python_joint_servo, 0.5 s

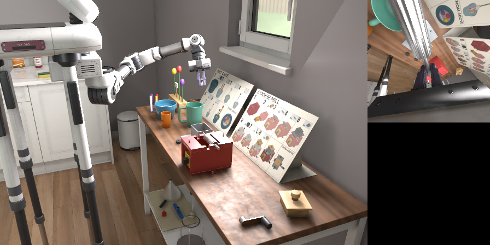R joints -58 98 72 90 57 94 -102, 741 12 276, -7 -46 -89, 89 -43 15, 11. Torso joints 675. Base. Camera 75 -1401 716, 34 86 -39, 93 -37 -1
arm.servo_j([-1.006, 1.716, 1.253, 1.573, 0.991, 1.648, -1.785])
arm.gripper.move(0.011)
torso.move(0.675)
base.move(0.000, 0.000, 0.000)

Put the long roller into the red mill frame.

arm.servo_j([-1.007, 1.720, 1.253, 1.574, 0.994, 1.649, -1.784])
arm.gripper.move(0.000)
base.move(-0.036, -0.101, 0.000)
